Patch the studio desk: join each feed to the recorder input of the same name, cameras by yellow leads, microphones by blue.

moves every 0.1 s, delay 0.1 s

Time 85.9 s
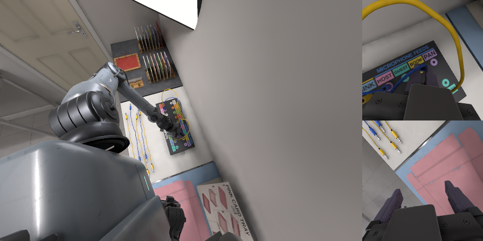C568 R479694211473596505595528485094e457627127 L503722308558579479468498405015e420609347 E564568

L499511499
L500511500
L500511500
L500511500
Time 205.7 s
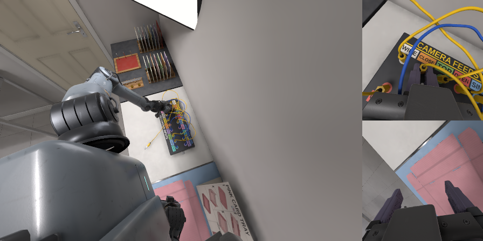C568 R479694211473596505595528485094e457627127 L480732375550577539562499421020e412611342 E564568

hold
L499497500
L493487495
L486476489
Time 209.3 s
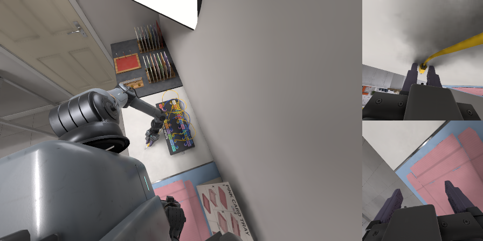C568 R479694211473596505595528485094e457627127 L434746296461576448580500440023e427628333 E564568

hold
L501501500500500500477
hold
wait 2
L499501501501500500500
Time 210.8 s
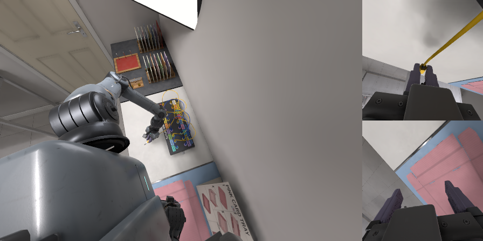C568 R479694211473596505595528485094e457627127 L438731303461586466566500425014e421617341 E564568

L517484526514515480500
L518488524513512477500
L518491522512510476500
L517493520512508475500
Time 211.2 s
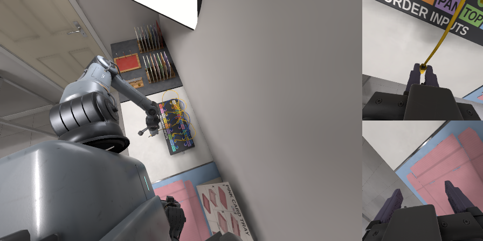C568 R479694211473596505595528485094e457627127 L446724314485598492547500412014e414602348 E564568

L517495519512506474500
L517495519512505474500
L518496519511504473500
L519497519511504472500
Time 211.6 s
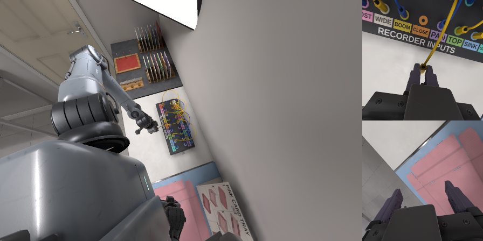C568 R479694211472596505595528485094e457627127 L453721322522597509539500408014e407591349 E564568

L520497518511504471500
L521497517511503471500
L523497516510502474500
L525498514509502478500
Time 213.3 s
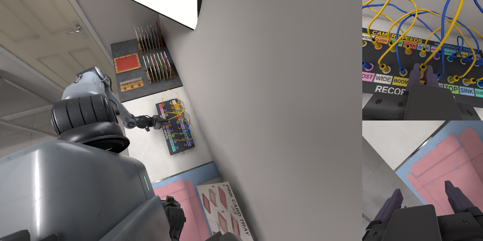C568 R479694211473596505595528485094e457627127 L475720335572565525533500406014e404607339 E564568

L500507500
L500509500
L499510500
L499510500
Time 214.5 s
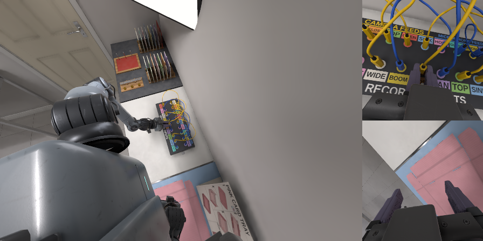C568 R479694211473596505595528485094e457627127 L475731335573564525533500405015e405616333 E564568

L500513500
hold
L500512500499499505500
hold
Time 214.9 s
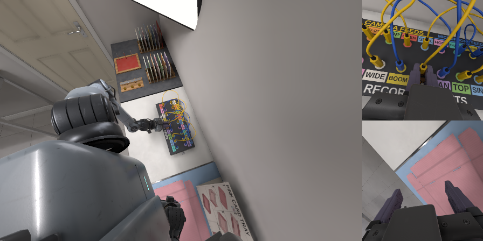C568 R479694211473596505595528485094e458627127 L475732335574562526533500405015e405618332 E564568

hold
L500506500500500502500
L500501500500500501510
L500500500500500501509
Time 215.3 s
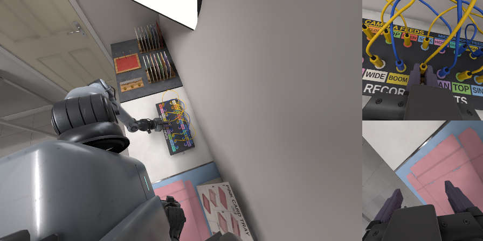C568 R479694211473596505595528485094e457627127 L475732335574562526533500406014e405618332 E564568

hold
hold
L499498500
L493490498
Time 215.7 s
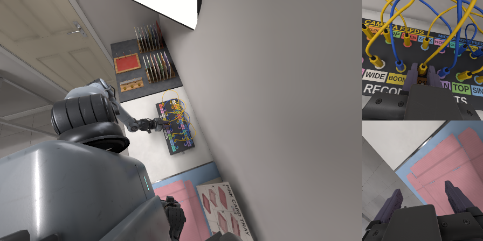C568 R479694211473596505595528485094e457627127 L475732335573563526533500406023e405617332 E564568

L486481496
L478472493
L473466491500500499500
L469464489500501499500
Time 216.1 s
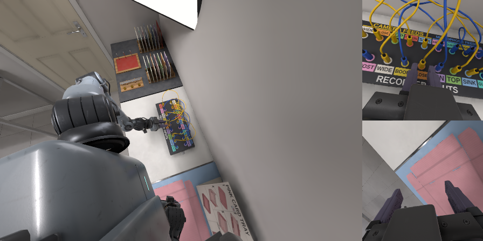C568 R479694211473596505595528485094e457627127 L468722333573563526533501406023e402610335 E564568

L467464488500503499500
L470464489500504499500
L473466490500504499500
L477474491500504499500
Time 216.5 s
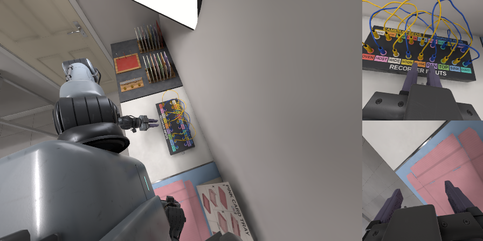C568 R479694211472596505595528485094e457627127 L455706328574563523529500404023e398597341 E564568

L479484492500503499500
L485492494500502499500
L490498496500501499500
L496500498
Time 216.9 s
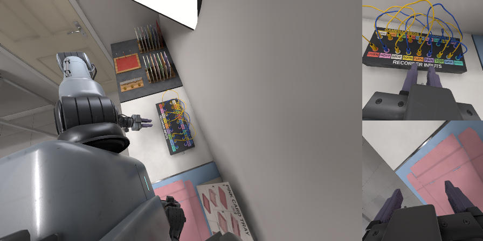C568 R479694211472596505595528485094e457627127 L447700325576562520525500403023e397590343 E564568

hold
hold
hold
hold
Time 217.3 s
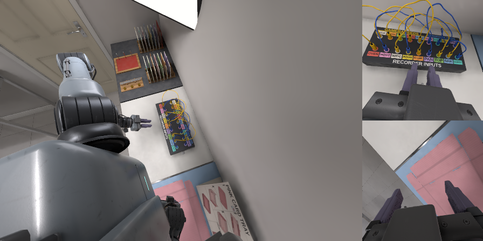C568 R479694211473596505595528485094e457627127 L446700325576562520525500403023e396591342 E564568

hold
hold
hold
hold
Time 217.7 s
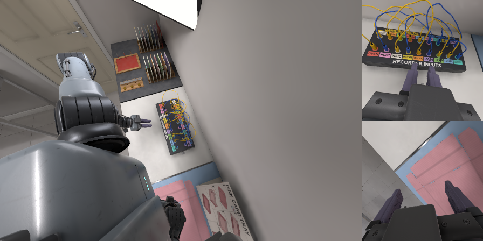C568 R479694211473596505595528485094e457627127 L446700325576562520525500403023e396591342 E564568

done
